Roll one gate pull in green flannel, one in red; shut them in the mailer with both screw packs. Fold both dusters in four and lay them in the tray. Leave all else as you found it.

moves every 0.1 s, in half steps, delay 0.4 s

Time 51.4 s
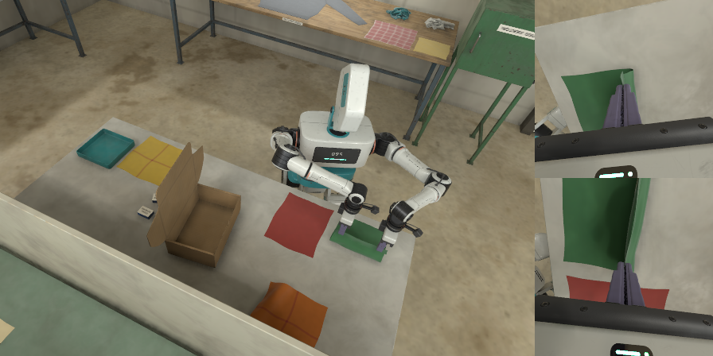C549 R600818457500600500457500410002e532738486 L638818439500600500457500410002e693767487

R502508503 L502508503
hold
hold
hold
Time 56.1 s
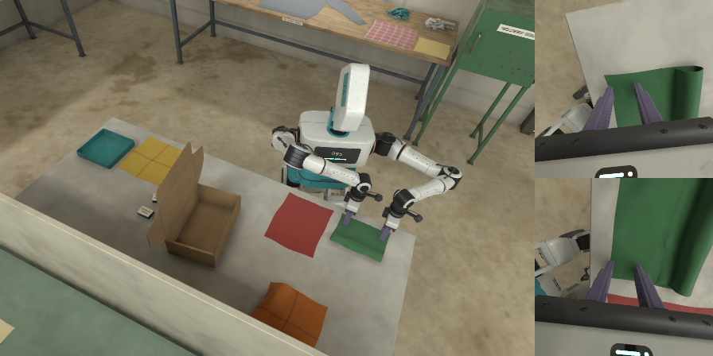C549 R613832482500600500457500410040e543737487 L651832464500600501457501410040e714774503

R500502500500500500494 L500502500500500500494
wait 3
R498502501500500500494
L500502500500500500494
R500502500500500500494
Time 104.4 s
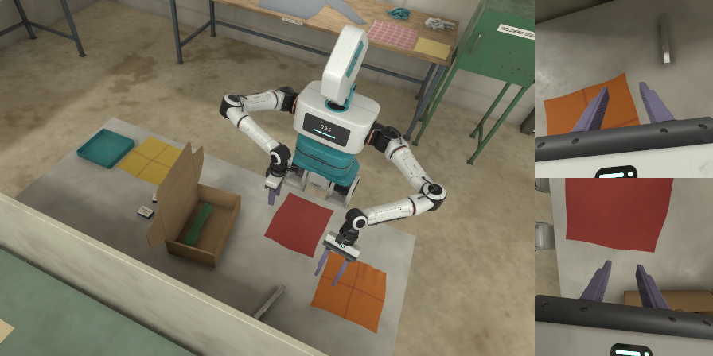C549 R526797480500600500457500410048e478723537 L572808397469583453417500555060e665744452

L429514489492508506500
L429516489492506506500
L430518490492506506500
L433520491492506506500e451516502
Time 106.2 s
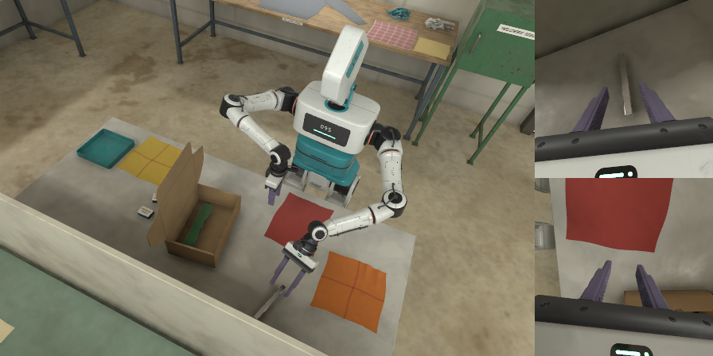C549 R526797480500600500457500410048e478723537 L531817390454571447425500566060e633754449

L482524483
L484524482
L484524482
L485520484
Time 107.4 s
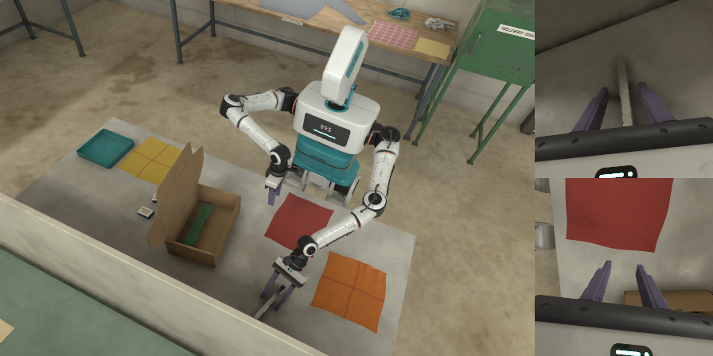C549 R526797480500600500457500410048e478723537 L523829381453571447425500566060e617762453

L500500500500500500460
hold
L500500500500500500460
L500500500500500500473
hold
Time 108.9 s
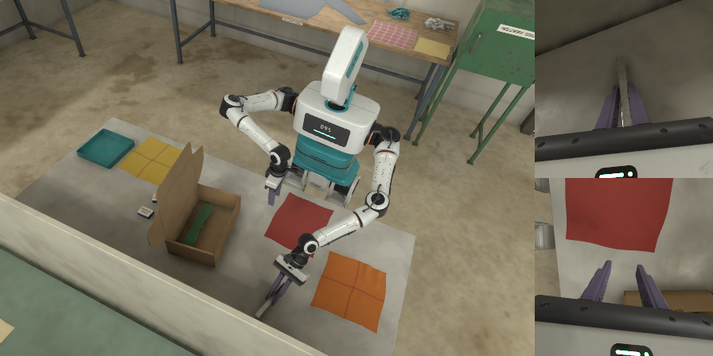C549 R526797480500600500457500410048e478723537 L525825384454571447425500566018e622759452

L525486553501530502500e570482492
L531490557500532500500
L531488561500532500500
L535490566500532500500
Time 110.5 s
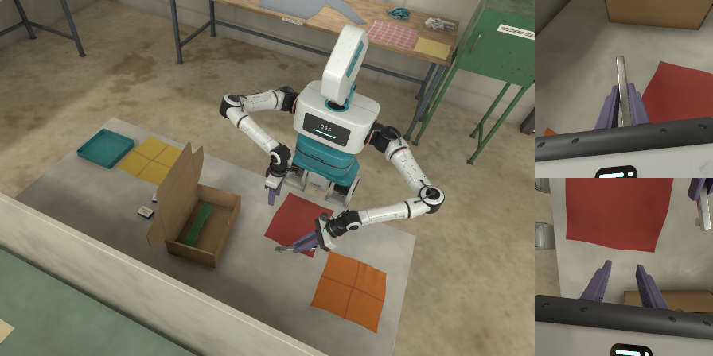C549 R526797480500600500457500410048e478723537 L549814437430571497496500600018e668750453

L510514573500530500500
L510516570501530502500e497506500
L509518566501528502500e494510499
L510524553500522500500e496516501
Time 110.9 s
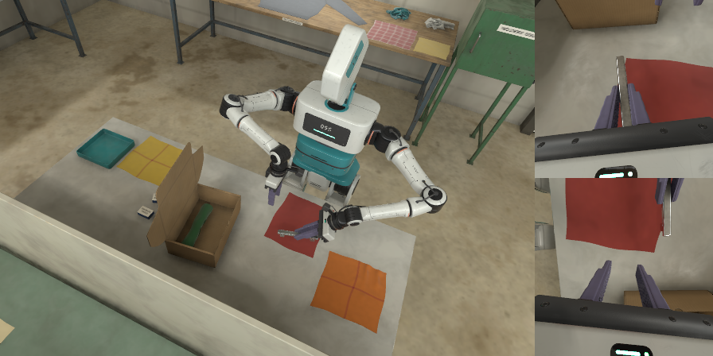C549 R526797480500600500457500410048e478723537 L551817453431571513519500598018e671752454

L509532541500516500500e493516500
L506532528500510500500
L504526519500506500500
L502518509
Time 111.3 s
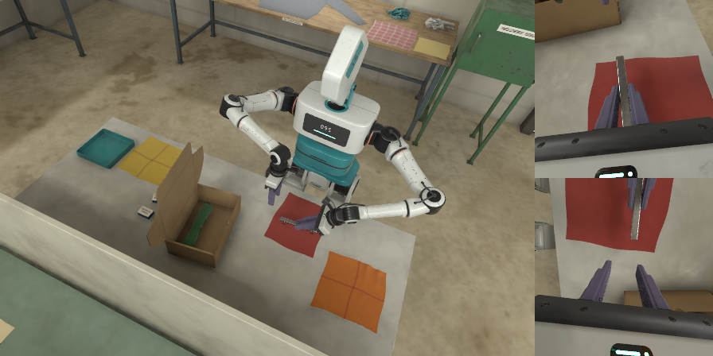C549 R526797480500600500457500410048e478723537 L553821467435571527538500592018e670755454

L502512503
L502508499
L500504500
L500502500
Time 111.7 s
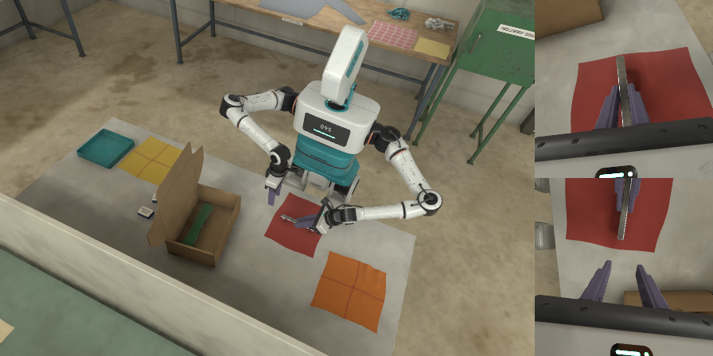C549 R526797480500600500457500410048e478723537 L554827472436571530543500590018e669757454

L500500500
hold
hold
L500500500500500500532
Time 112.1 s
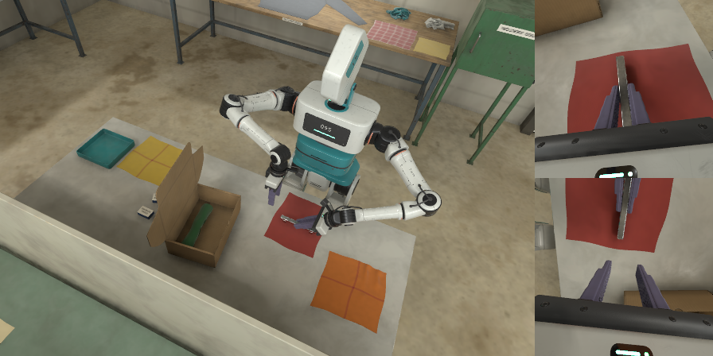C549 R526797480500600500457500410048e478723537 L554829472436571530543500590018e669758455

hold
hold
hold
hold
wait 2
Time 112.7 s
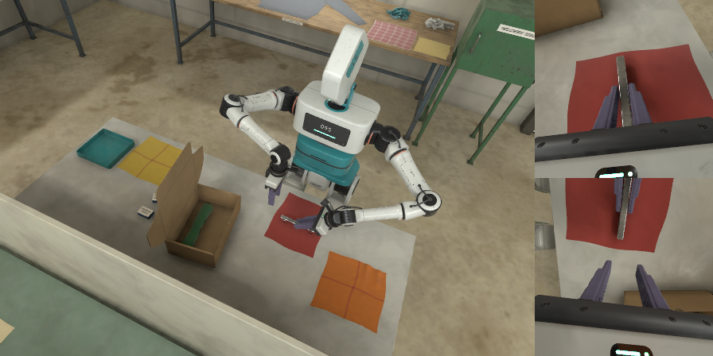C549 R526797480500600500457500410048e478723537 L554829472436570530543500590032e669758455

hold
R500500500500500500490 L504488499500500500488
L510474497
L514456495
L518448494
L521452492499494496500
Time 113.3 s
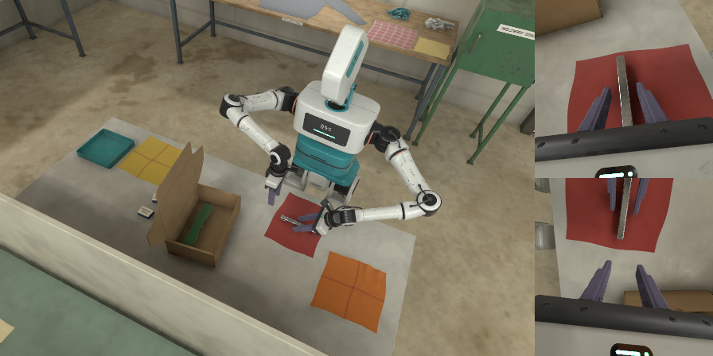C549 R526797480500600500457500410048e478723537 L554828472436571530543500590050e669758455

L523462487501486492500
R499502498 L526472485500478487500
L528478481500472483500
R498504497 L529482475500468483500
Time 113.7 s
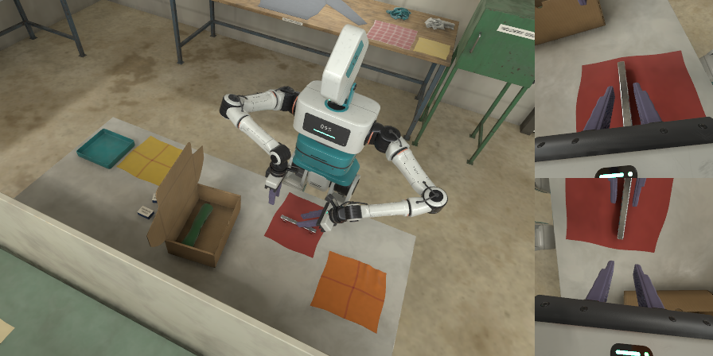C549 R526797480500600500457500410038e478723537 L558818470436571529541500591038e674753456

R498506497 L528484474500468483500
R496508495 L529486473500468480500
R496508495 L528486474500468480500
R498508494 L527488472498468481500
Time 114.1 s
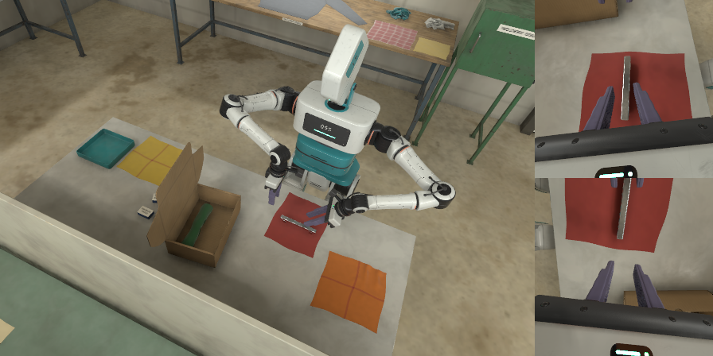C549 R526797480500600500457500410038e478723537 L564812466440578516522497597038e679747458

R498508494 L525492473498468481500e491476494
R497510492 L521494474498468481500
R495510494 L519496476500468480500
R497510492 L514496479501468482500
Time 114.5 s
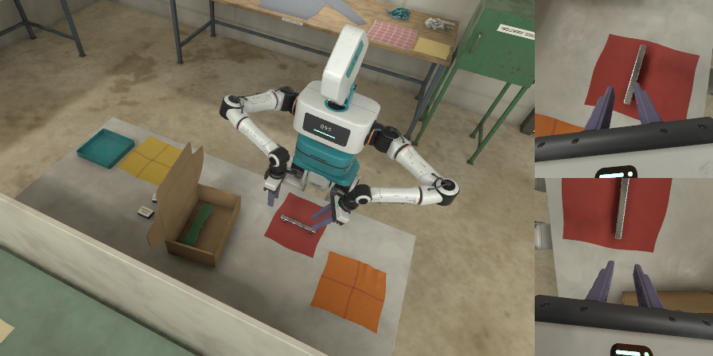C549 R525799479500600500457500410038e478724537 L570810461448585504500496600038e680744458

R497508492 L510498480500466483500
R498508494 L507500482503466488500
R498510494 L504502485507464492500
R498510491 L502502486508464494500
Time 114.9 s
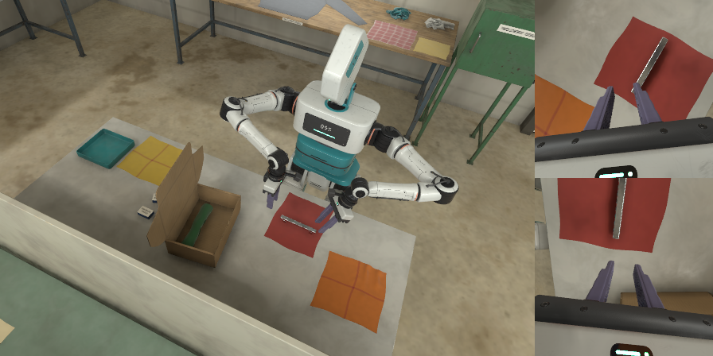C549 R524801478500600501457500410038e478725536 L574809455461592492476498597038e676740457

R497510492 L499504486508464494500
R497510492 L499504486508464494500
R497510492 L501506484506464495500e475488494
R498510491 L499506486506464495500e472490493
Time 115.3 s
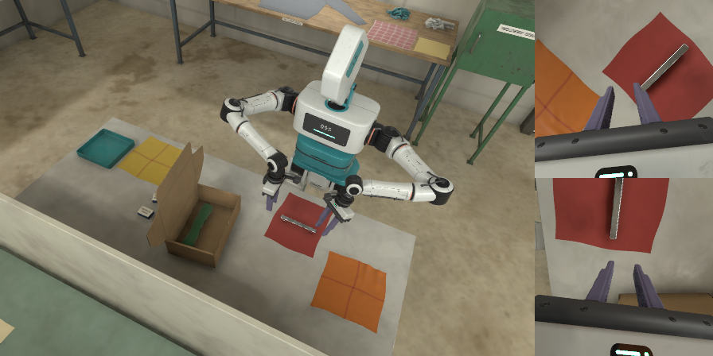C549 R524803476500600500457500410038e479727535 L576809451473595486448497585038e669738453

R498512491 L499504486506464495500
R498512491 L500506487508464494500
R498512491 L500508487508466494500
R498512491 L500508487508466494500
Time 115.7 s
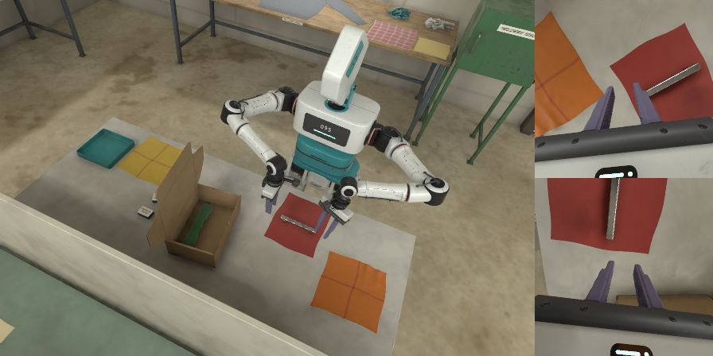C549 R523805474500600501457500410038e479728534 L576810448480597485429496570038e664736452

R498514491 L500508487506464495500
R497514490 L499508488506464495500
R499512488 L498508491508464494500
R500512490 L500508490508464494500
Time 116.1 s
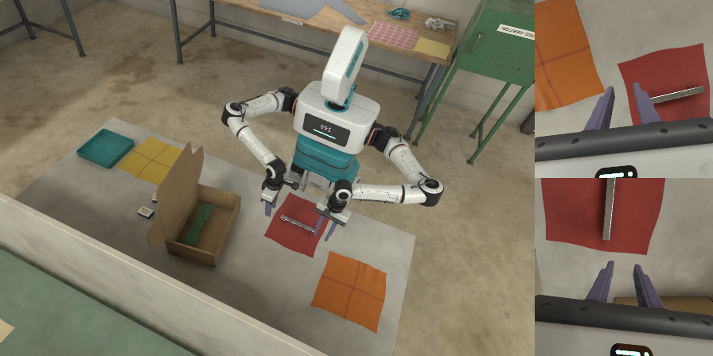C549 R523808472500600501457500410038e480729533 L576811446488598487412495548038e659736451

R500514493 L498508491506464495500
R500514493 L501508494506464495500
R498514491 L499508496506464498500
R499514488 L496510495504464499500e489498498
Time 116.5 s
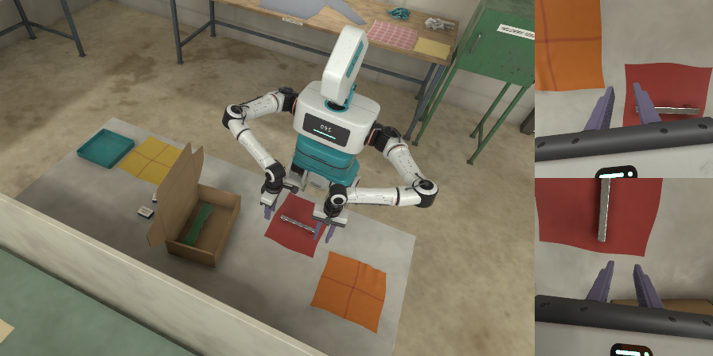C549 R523811470500600501457500410038e481731531 L575813443496600491402498519038e653737449

R500514487 L493510498503464500500
R502514489 L489510498501464502500
R502516489 L487512500501464502500
R503516488 L486514498503464500500
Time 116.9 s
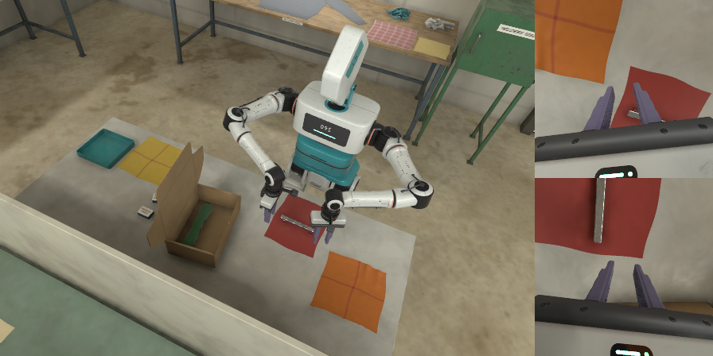C549 R522814468500600501457500410038e482733529 L575815442500600495400500491038e650738449

R504516489 L483516500503462500500
R506518488 L484516502501462502500
R507520490 L485518504501464502500
R507522490 L485522504501464502500
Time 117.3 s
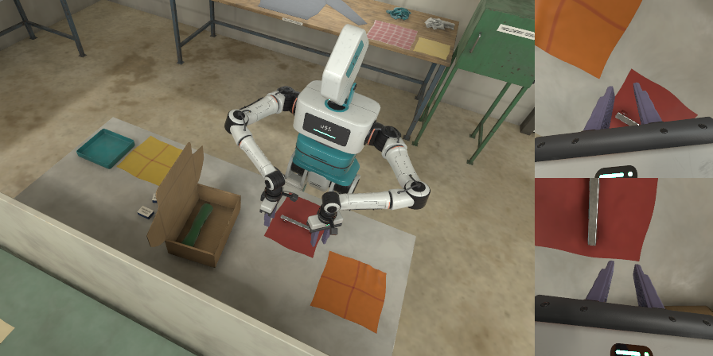C549 R523817465500600501457500410038e484735527 L573818441501600497407500464038e646739448

R510524490 L485524504503464500500
R512530493 L485528504501466502500
R514532495 L490532503501468502500
R514530495499500498500 L492530503500476500500
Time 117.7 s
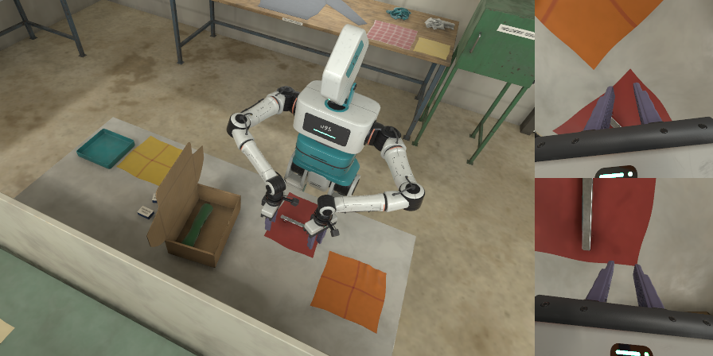C549 R524821463500600501457500410038e485737526 L569821442500600499419500442038e644741448

R510526497 L494526502500484500500
R504514499 L498516501500492500500
L500504500
R502500499
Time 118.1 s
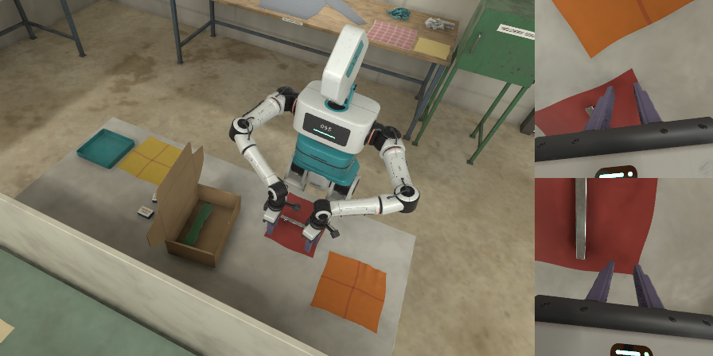C549 R527827462500600501457501410038e488741523 L567827443500600500436500423038e640744448

hold
hold
hold
R500508500 L500508500
R500514500 L500514500
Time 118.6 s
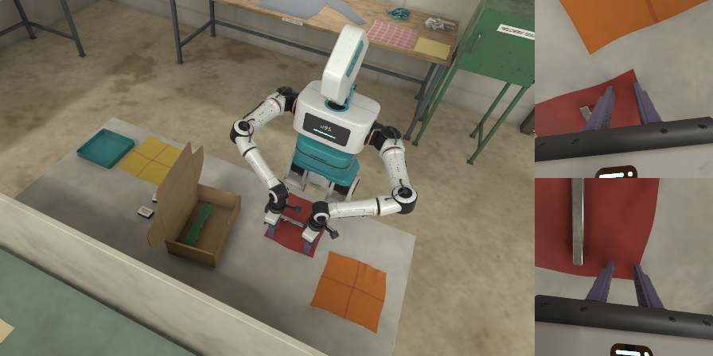C549 R528830461500600500457500410038e489743523 L566830443500600500440500420038e639746448

R500514500 L500516500
R500510500 L500512500
hold
hold
hold
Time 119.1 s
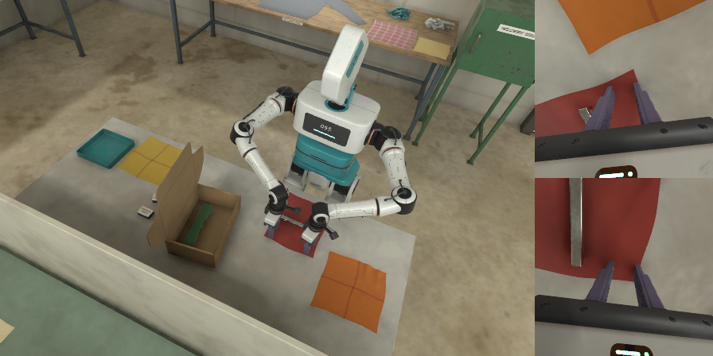C549 R528832461500600500457500410038e489744522 L566832443500600500440500420038e639747448

R500502500500500500494 L500502500500500500494
hold
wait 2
R500502500500500500494 L502502499500500500494
R500502500500500500494
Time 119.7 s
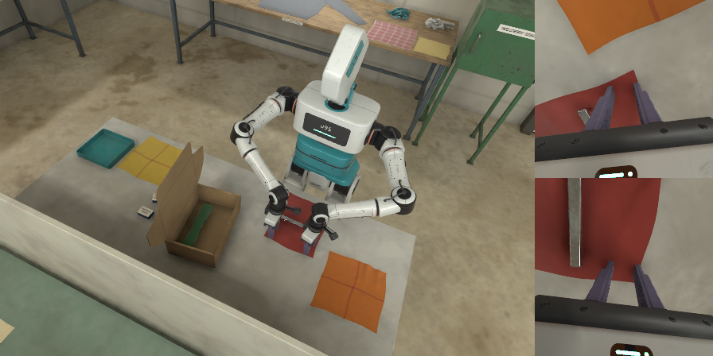C549 R528833461500600500457500410038e489744522 L566833443500600500440500420038e639747448

R498502501500500500494 L502502499500500500494
R498502501500500500494
R497502500500500500494 L500502500500500500494
R499502498501500502494
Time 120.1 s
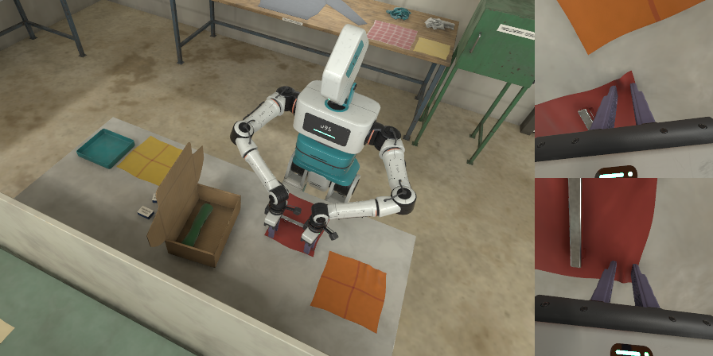C549 R528833461500600500457500410026e489744522 L566833443500600500440500420026e639747448

R499502498501500502494 L502504499500500500495
R500502500500500500495
R497502500500500500496 L502506499500500500497
L500502500
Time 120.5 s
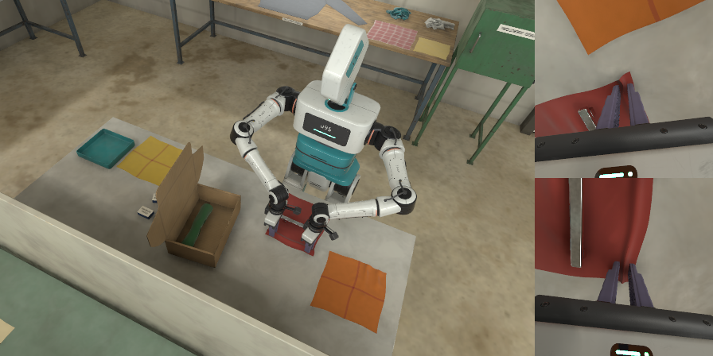C549 R528833461500600500457500410015e489744522 L566833443500600500440500420015e639747448

R500502500500500500497 L500502500500500500497
hold
hold
hold
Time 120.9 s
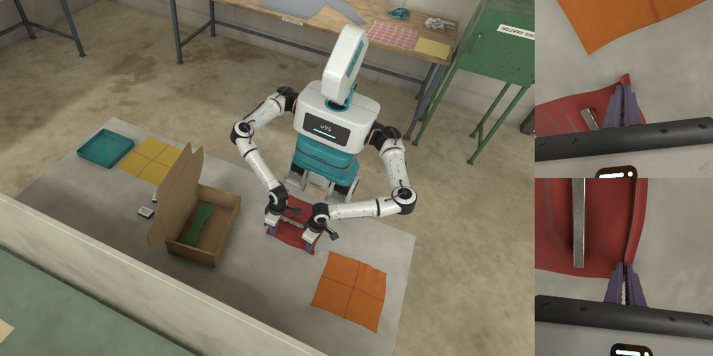C549 R528833461500600500457500410006e489744522 L566833443499600500440499420004e639747448

hold
R500502503 L501502502500500500504
R501502504 L502502503
R502502506 L502502506
R502502506 L502502506
R502502506 L504502505e497494500
R502502506 L504502505
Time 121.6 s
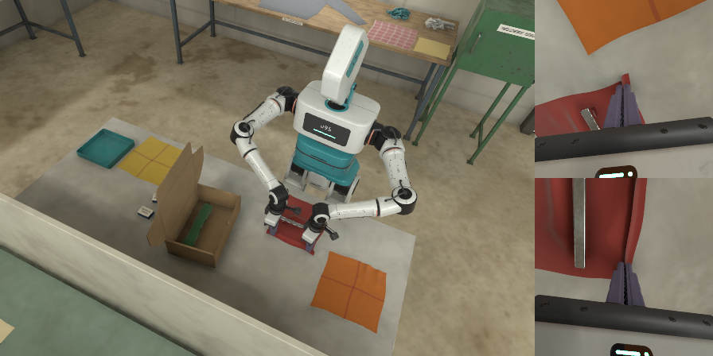C549 R528833462500600500457500410002e489744523 L566833443499600500440499420002e640747448

R502502506 L503502508
R502502506 L503502508
R502502506 L504502505
L504502505
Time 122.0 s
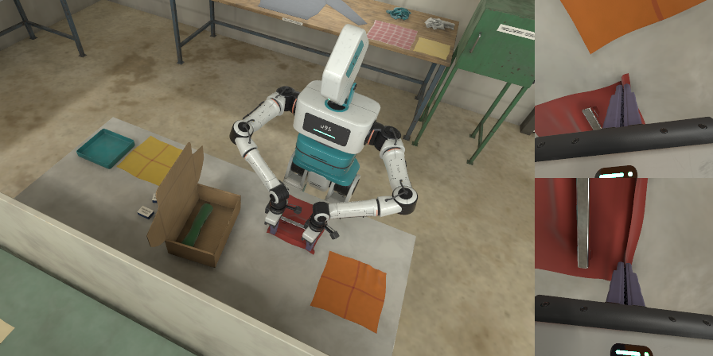C549 R529833463500600500457500410002e489744523 L567833444499600499440499420002e640746448

R502502503
R501502504 L502502503
R501502504 L502502503
hold
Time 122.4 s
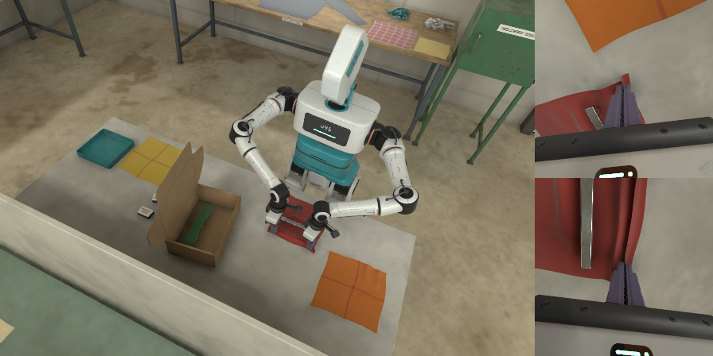C549 R529833464500600500457500410002e488744523 L567833445499600500440499420002e641746448

L501502502
hold
hold
hold
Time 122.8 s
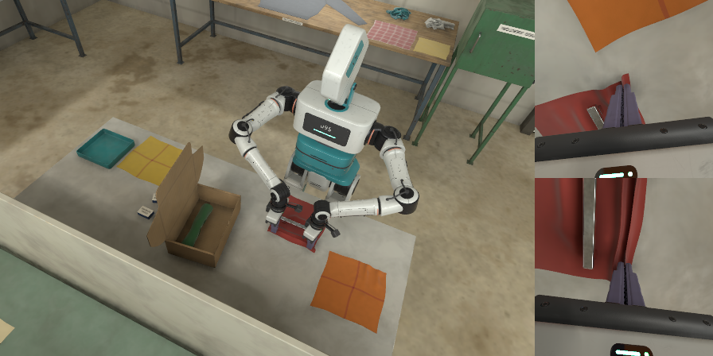C549 R529833465500600500457500410002e488744523 L568833446499600500440499420002e641746448

R501496502 L500498500
R501490502 L501490502
R502482503 L502480503
R502476506 L502474506
R504472509 L504472509
R506472511 L506472511
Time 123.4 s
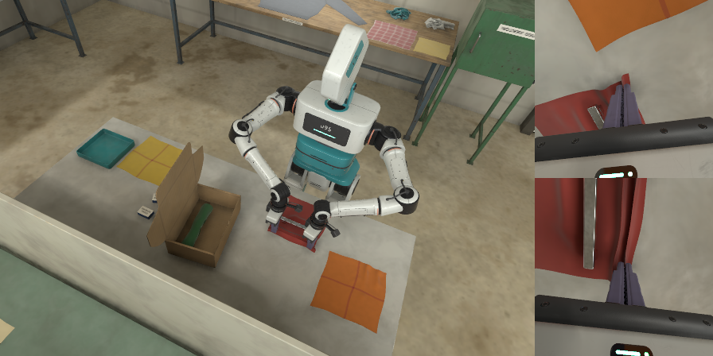C549 R530833465500600500457500410002e488743524 L568833446499600500440499420002e641746448

R505472514 L506474515
R506474518e495476506 L509474518500500497500
R510476520 L510476520
R511480522 L511480522
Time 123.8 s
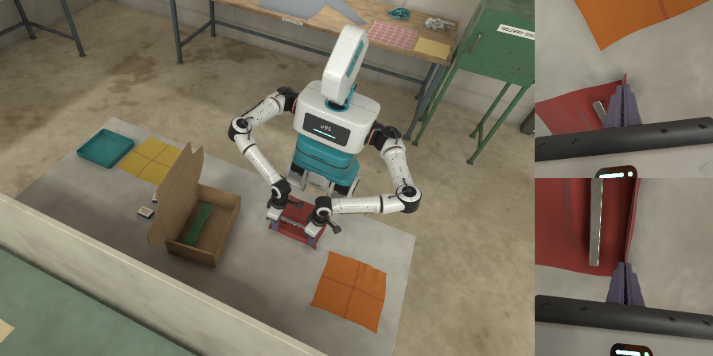C549 R530828466500600500457500410002e487741524 L569828448499600500440499420002e642744448

R511484524 L511484524
R512486529 L512486526
R513490528 L513490528
R513494528 L513494528
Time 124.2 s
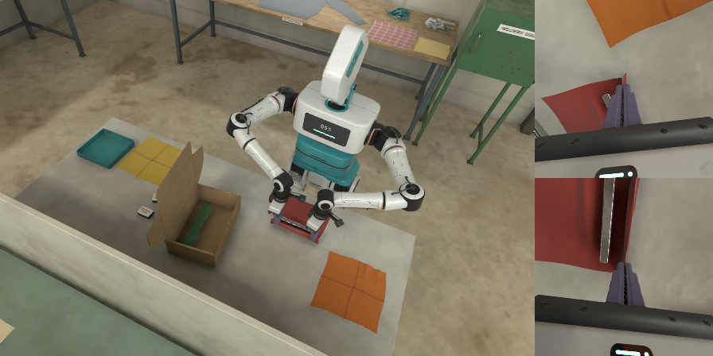C549 R532821470500600499457500410002e485735526 L571821452500600499440500420002e645740448

R513498528 L513498528
R513502528 L513502528
R513508528 L513508528
R512514526 L512516526e503500500
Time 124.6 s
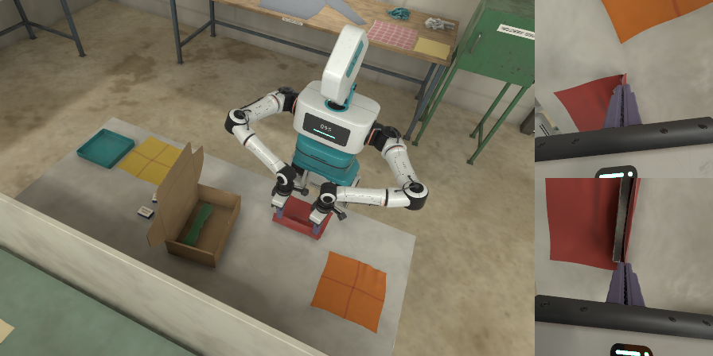C549 R535819476500600500457500410002e483733528 L573819458500600499440500420002e647739448

R510520520 L510520520
R508522517 L506520515501500502500
R506518511 L506518511
R503512508 L505514506
